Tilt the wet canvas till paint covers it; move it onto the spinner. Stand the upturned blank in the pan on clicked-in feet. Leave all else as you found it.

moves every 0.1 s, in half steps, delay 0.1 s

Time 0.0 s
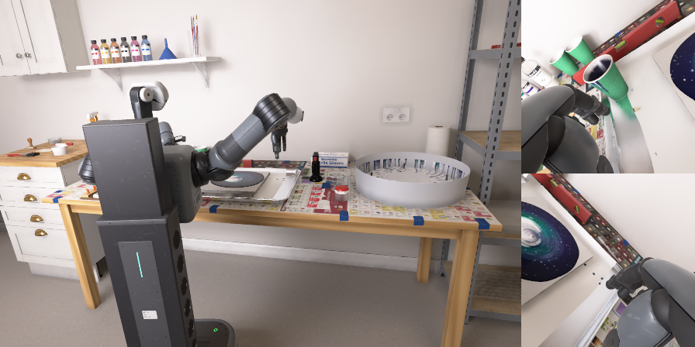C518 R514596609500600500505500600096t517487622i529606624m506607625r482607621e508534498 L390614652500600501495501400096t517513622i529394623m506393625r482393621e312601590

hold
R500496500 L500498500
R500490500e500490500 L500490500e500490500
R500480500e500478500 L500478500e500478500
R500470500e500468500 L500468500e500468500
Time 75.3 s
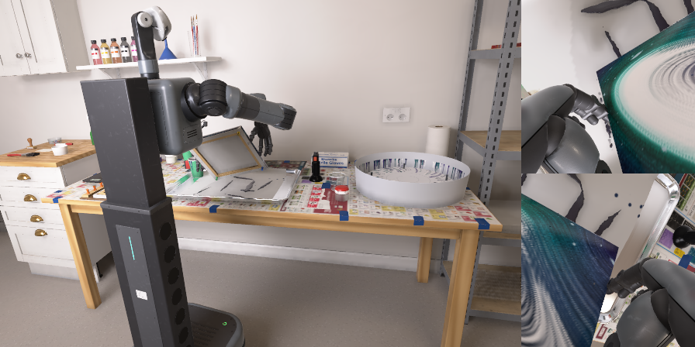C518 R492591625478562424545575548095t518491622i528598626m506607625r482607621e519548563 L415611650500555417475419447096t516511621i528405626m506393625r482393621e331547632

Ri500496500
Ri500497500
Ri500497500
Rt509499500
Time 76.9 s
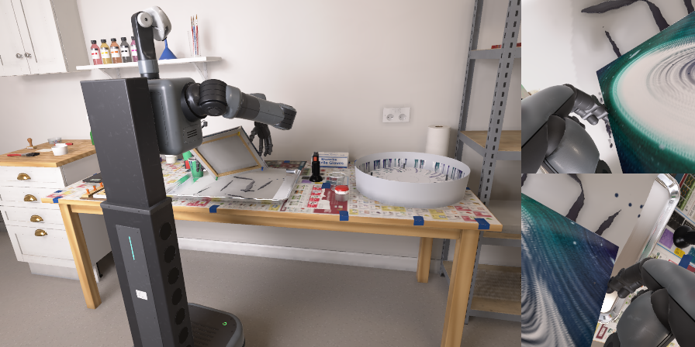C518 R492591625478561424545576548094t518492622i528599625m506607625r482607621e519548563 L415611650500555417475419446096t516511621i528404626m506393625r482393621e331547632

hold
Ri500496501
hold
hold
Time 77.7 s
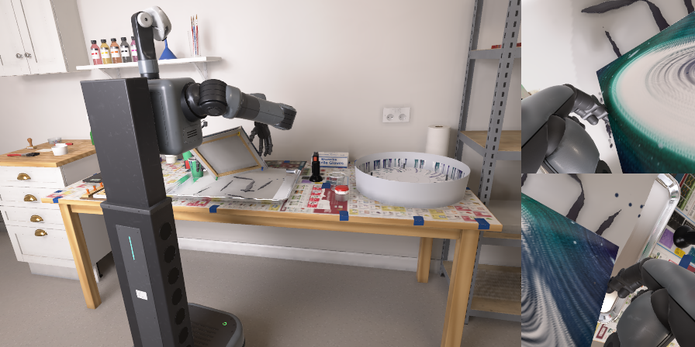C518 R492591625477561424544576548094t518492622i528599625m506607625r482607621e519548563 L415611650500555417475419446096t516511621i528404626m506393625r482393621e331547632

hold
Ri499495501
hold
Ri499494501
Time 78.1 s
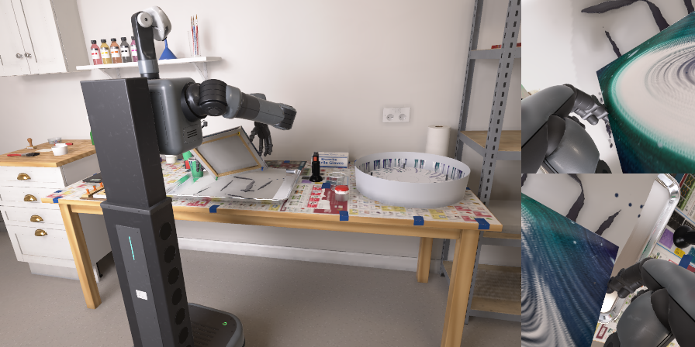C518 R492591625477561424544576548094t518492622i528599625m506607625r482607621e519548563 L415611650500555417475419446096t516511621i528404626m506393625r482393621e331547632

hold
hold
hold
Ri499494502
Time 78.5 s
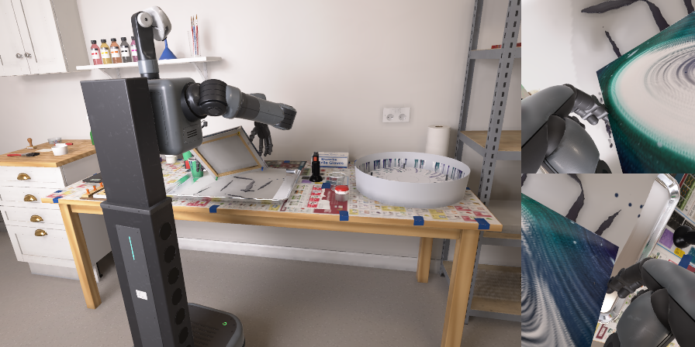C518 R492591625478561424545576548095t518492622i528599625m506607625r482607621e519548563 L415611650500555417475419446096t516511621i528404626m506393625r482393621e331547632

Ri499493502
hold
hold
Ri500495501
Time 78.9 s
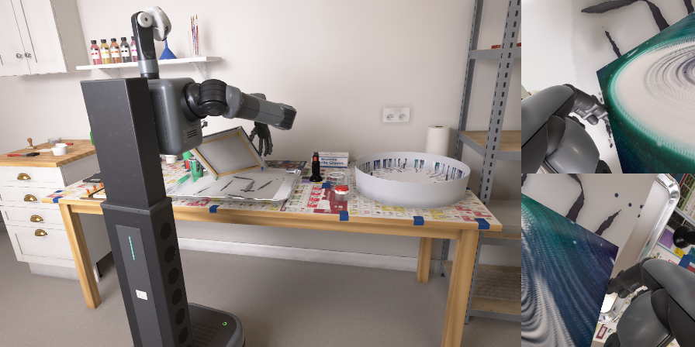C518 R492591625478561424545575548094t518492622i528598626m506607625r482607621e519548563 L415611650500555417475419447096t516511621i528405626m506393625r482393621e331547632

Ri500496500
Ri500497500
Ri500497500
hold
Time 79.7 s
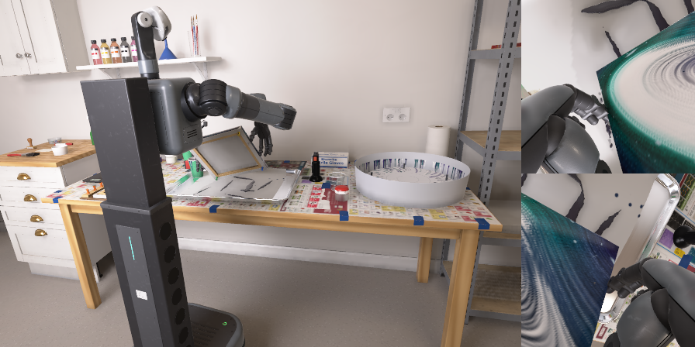C518 R492591625477561424545576548095t518492622i528599625m506607625r482607621e519548563 L415611650500555417475419446096t516511621i528404626m506393625r482393621e331547632

Ri499494502
Ri499493502
hold
hold
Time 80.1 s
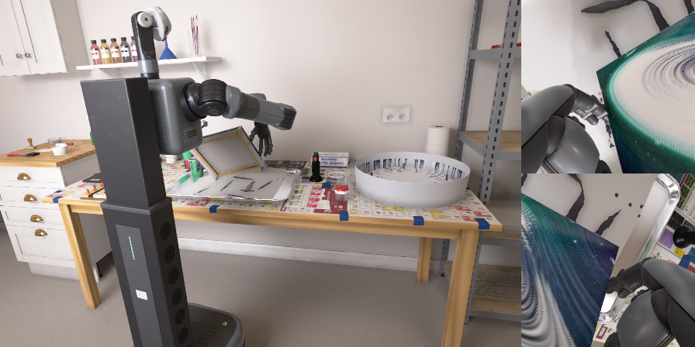C518 R492591625477561424545576548094t518492622i528599626m506607625r482607621e519548563 L415611650500555417475419446096t516511621i528405626m506393625r482393621e331547632

Rt508499500
Ri499495501
hold
Ri500496501
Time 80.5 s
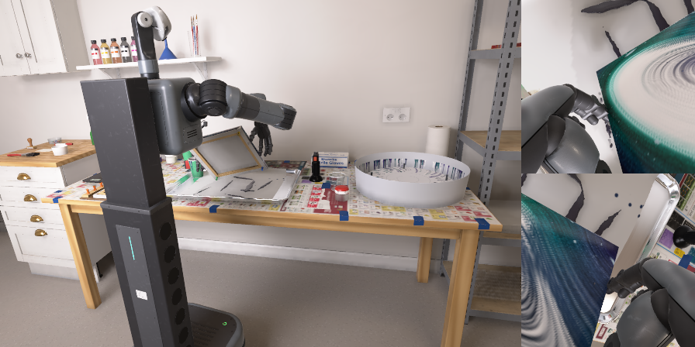C518 R492591625478561424545575548094t518492622i528598626m506607625r482607621e519548563 L415611650500555417475419447096t516511621i528405626m506393625r482393621e331547632

hold
hold
Ri500497500
hold
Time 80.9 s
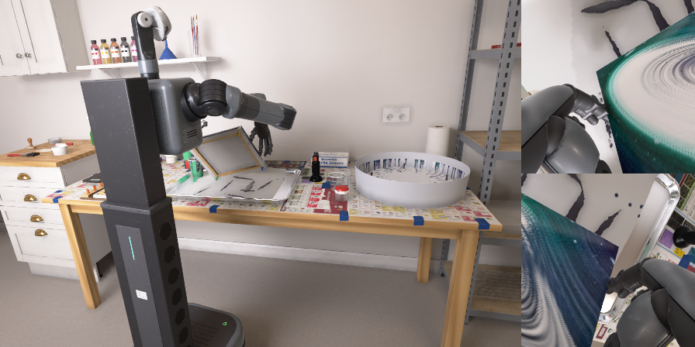C518 R492591625478561424545576548094t518492622i528599626m506607625r482607621e519548563 L415611650500555417475419446096t516511621i528404626m506393625r482393621e331547632

Ri500498500
hold
Ri500497501
Ri500496501
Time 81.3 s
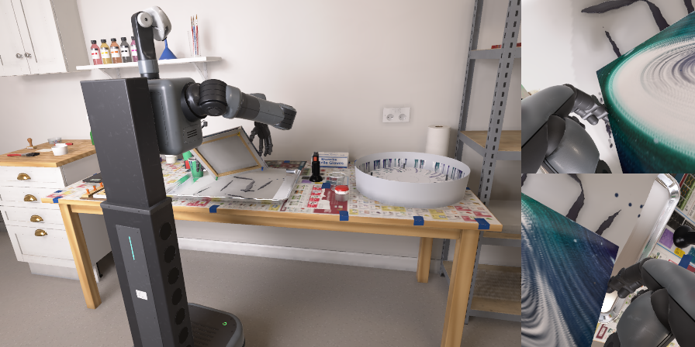C518 R492591625477561424545576548094t517493622i528600625m506607625r482607621e519548563 L415611650500555417475419446096t516511621i528404626m506393625r482393621e331547632

hold
Ri500495501
Rt509498500
hold
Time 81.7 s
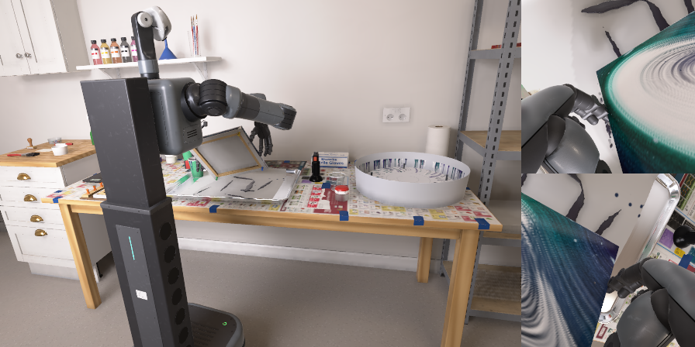C518 R492591625477561424545576548094t517493622i528600625m506607625r482607621e519548563 L415611650500555417475419446096t516511621i528404626m506393625r482393621e331547632

Ri499495501
L522490492
R479500506508496506500i499494501 L523486498504500498500
R480498509515496504500 L523482503510498498500
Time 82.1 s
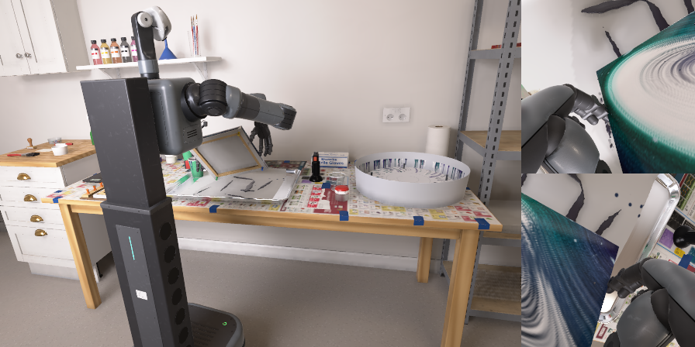C518 R492591625477561424545576548094t517492623i528599625m506607625r482607621e519548563 L415611650500555417475419446096t516511621i528405626m506393625r482393621e331547632

R481496513523496503500 L525476513518498497500
R482496519529496503500 L527472520525498495500
R482496522534496502500i499494501 L528468526531498494500
R484498523537496502500i499493502 L528466529532498496500
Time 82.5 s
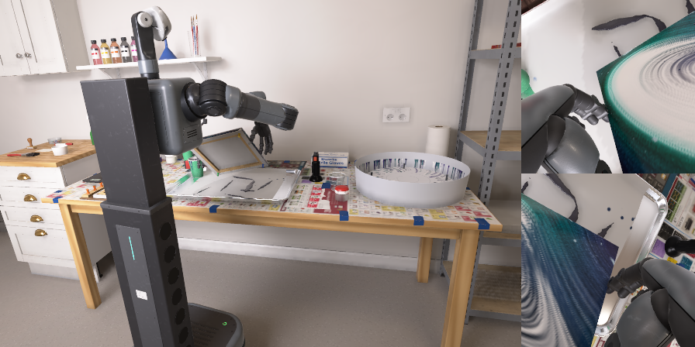C518 R492591628479571433546568558095t517492623i528599625m506607625r482607621e521548559 L416609655501566425474428436096t516511621i528405626m506393625r482393621e329544632

R485498524537496502500 L528464529532498496500
R484498526536496501500 L530468527532498493500
R484498526536496501500 L529468524532498493500
R483498530536494501500i499495501 L528466523534498494500
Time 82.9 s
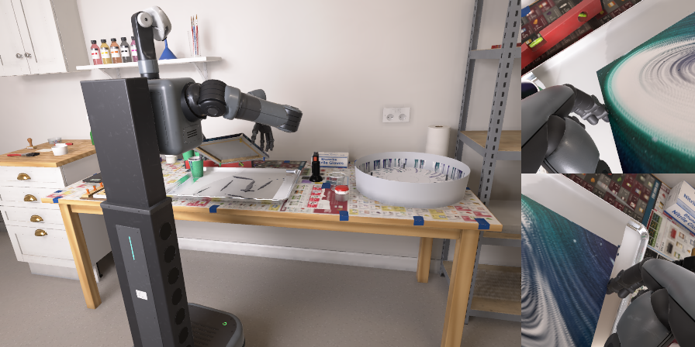C518 R494591633481586453547550573094t517491622i528597626m506607625r482607621e524549553 L418604663503582443472446420096t516511621i528405626m506393625r482393621e327541632

R483500530536494501500 L528466523534498494500
R483500527536496501500i500497500 L529468521532498493500
R483500527536496501500t510500500 L529468521532500493500
R483500530537496499500i500498500 L529464521534500494500
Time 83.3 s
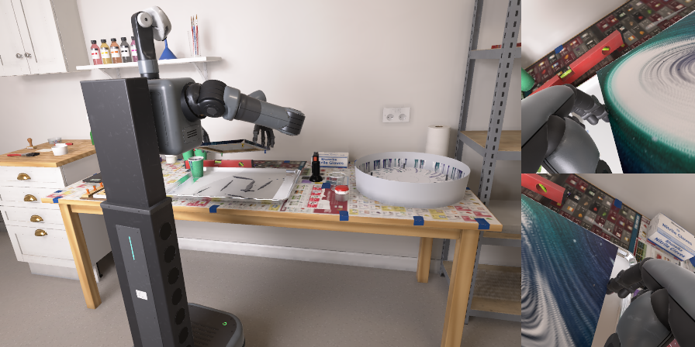C518 R495592639484596475548530583094t517491622i528598626m506607625r482607621e525551546 L419599671506594465472468409096t516511621i528405626m506393625r482393621e325540631

R482500532536496501500 L528468516532498493500
R481500529533496501500 L527472512529498493500
R478500523527496502500 L526478506521500494500
R478498518519496502500t512499500 L526482500515500494500
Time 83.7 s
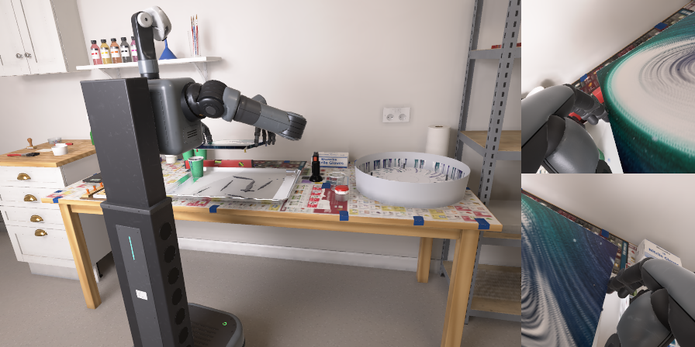C518 R497592646487599498548508587094t516492622i528599625m506607625r482607621e525554540 L421594679508599489472491404096t517511621i528405626m506393625r482393621e323540631

Ri500496501 L524488493
R474494510506494502500 L522492489
hold
hold
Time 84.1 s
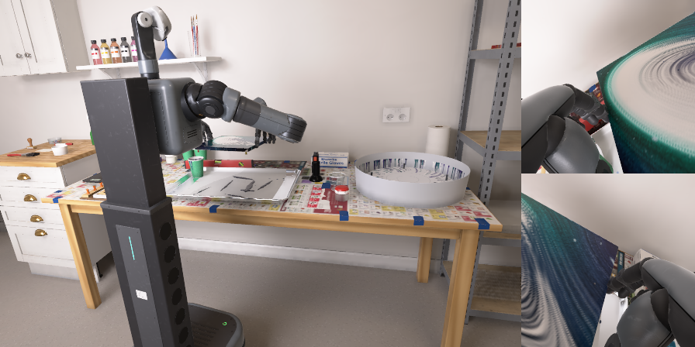C518 R497593648488599505548501588094t516492622i528598625m506607625r482607621e525556539 L421592681509600496472498404096t517511621i528405626m506393625r482393621e323540631

R473496504t512499500
Rt513499500
hold
hold
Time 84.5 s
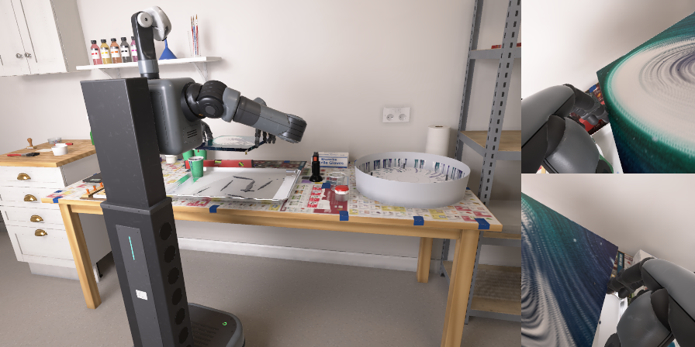C518 R497593648488599505548501588094t517492622i528598626m506607625r482607621e525556539 L421592681509600496472498404096t517511621i528405626m506393625r482393621e323540631

hold
hold
Rt513499499
hold
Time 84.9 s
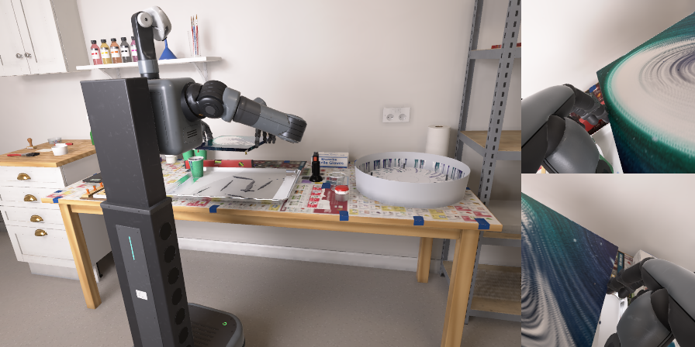C518 R497593648488599505548501588094t517492622i528598626m506607625r482607621e525556539 L421592681509600496472498404096t517511621i528405626m506393625r482393621e323540631

hold
Rt514499500
hold
hold
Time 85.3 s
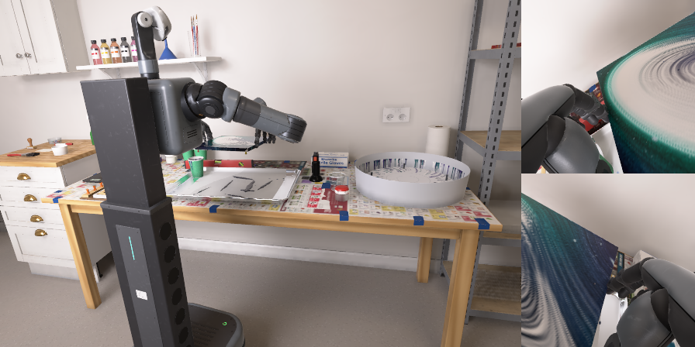C518 R497593648488599506547501588095t517491622i528598626m506607625r482607621e525556539 L421592681509600496472498404096t517511621i528405626m506393625r482393621e323540631

hold
hold
hold
Ri500498500
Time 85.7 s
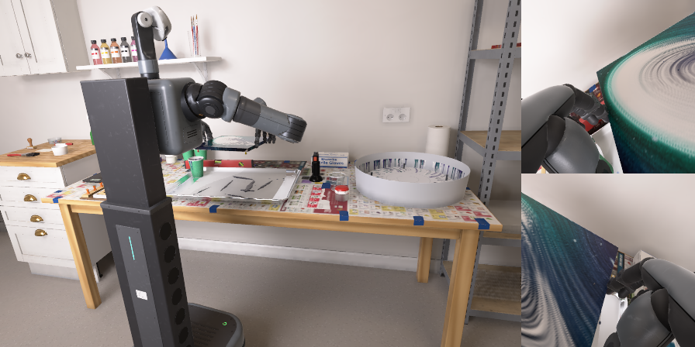C518 R497593648488599506547501588095t517491622i528597626m506607625r482607621e525556538 L421592681509600496472498404096t517511621i528405626m506393625r482393621e323540631

hold
hold
hold
Ri500497501
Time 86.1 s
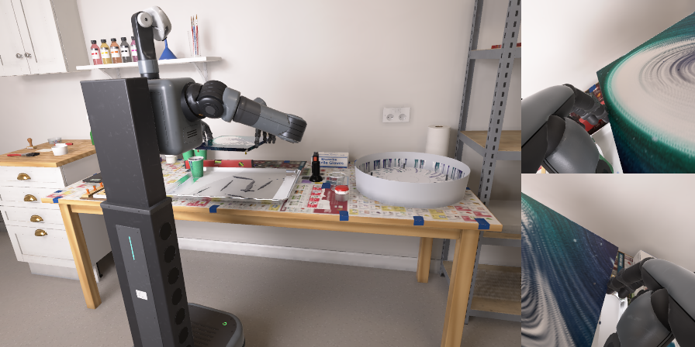C518 R497593648488599506547501588095t517491622i528598625m506607625r482607621e525556538 L421592681509600496472498404096t517511621i528405626m506393625r482393621e323540631

hold
Ri500496501
hold
hold
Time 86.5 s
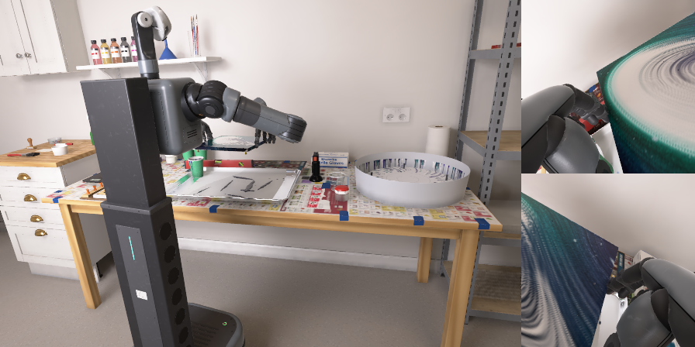C518 R497593648488599506547501588095t517491622i528598626m506607625r482607621e525556538 L421592681509600496472498404096t517511621i528405626m506393625r482393621e323540631

hold
hold
hold
Ri500497501
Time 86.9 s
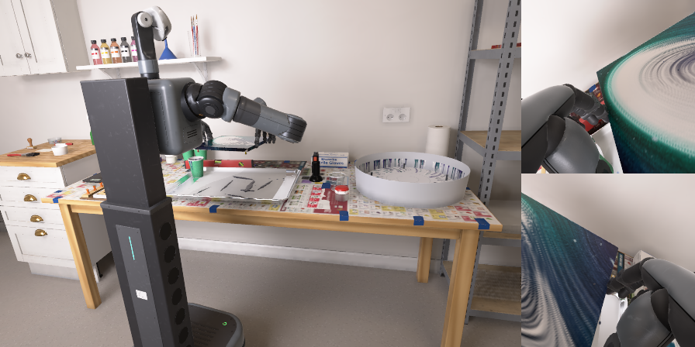C518 R497593648488599506547501588095t517491622i528597626m506607625r482607621e525556538 L421592681509600496472498404096t517511621i528405626m506393625r482393621e323540631

hold
Ri500498500
hold
Ri500499500
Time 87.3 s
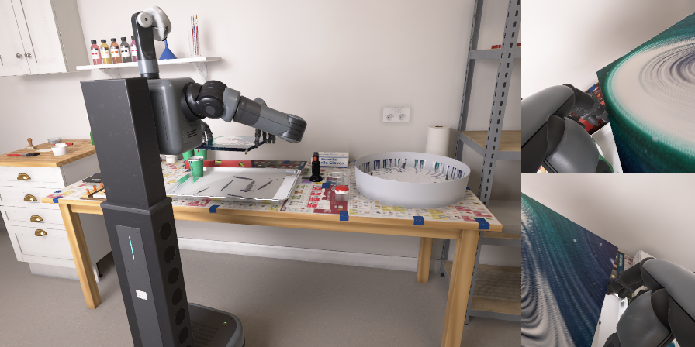C518 R497593648488599506547501588095t517491622i528597626m506607625r482607621e525556538 L421592681509600496472498404096t517511621i528405626m506393625r482393621e323540631

hold
hold
hold
hold
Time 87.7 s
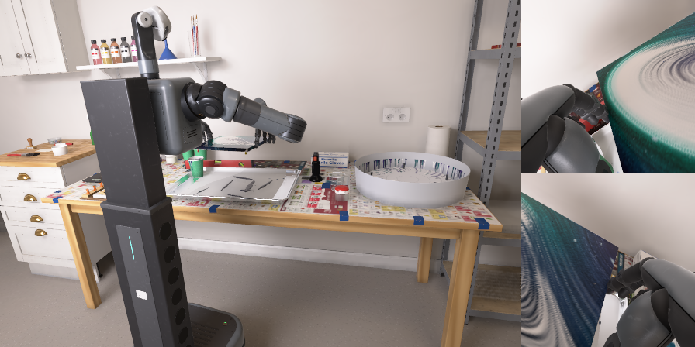C518 R497593648488599506547501588095t517491622i528598626m506607625r482607621e525556538 L421592681509600496472498404096t517511621i528405626m506393625r482393621e323540631

hold
hold
hold
hold
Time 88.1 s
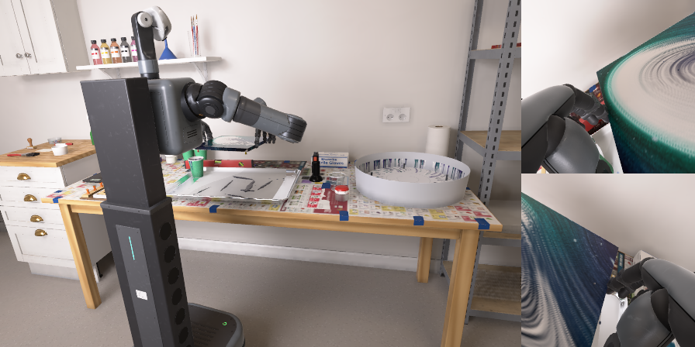C518 R497593648488599505547501588095t517491622i528598626m506607625r482607621e525556538 L421592681509600496472498404096t517511621i528405626m506393625r482393621e323540631

hold
hold
hold
hold
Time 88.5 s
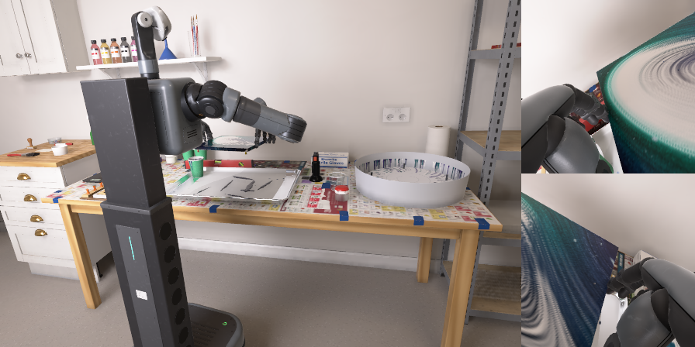C518 R497593648488599505547501588095t517491622i528598626m506607625r482607621e525556538 L421592681509600496472498404096t517511621i528405626m506393625r482393621e323540631

hold
hold
hold
hold
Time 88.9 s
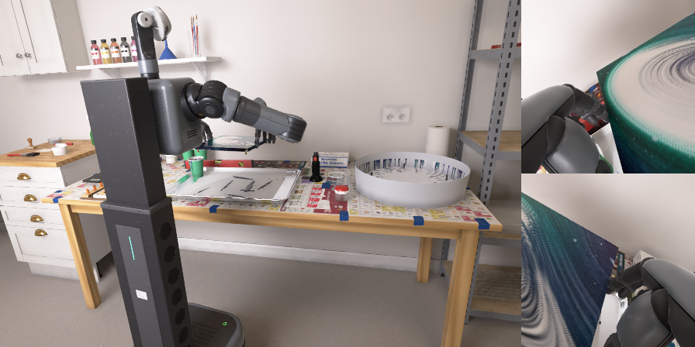C518 R497593648488599505547501588095t517491622i528598626m506607625r482607621e525556538 L421592681509600496472498404096t517511621i528405626m506393625r482393621e323540631

hold
hold
Ri500499500
B499500499
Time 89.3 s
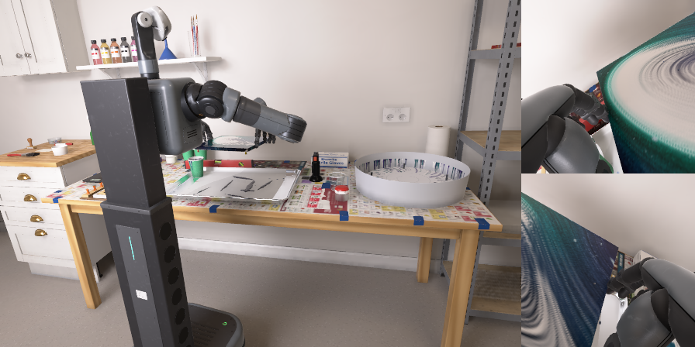C518 R497593648488599505547501588095t517491622i528598626m506607625r482607621e525556538 L421592681509600496472498404096t517511621i528405626m506393625r482393621e323540631

B498500498
R473494504 B497500497
B497500496
Ri500498501 B496500494
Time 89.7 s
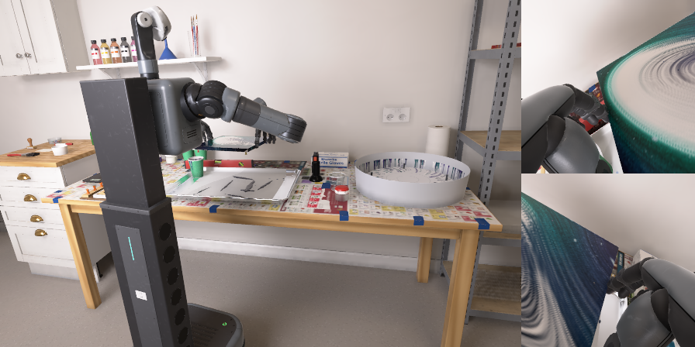C518 R498593647488599505547501588095t517491622i528598625m506607625r482607621e525556537 L422592680509600496471498404096t517511621i528405626m506393625r482393621e323540630

B495500493
B494500492
Ri500498500 B494500492
Ri500499500 B493500491
